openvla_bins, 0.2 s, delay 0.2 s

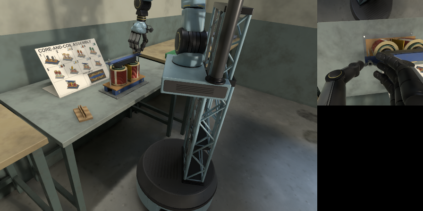R -137 -399 1317, -14 86 49, -63 30 -71, 36, tips 0 -29 176, 30 23 177, 0 30 179, -30 21 177. Base. Camera 1394, 8 -85 -53

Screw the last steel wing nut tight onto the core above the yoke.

128 129 128 124 167 152 35 128 128 128 128 128 128 128 129 128 128 129 128 128 128 128
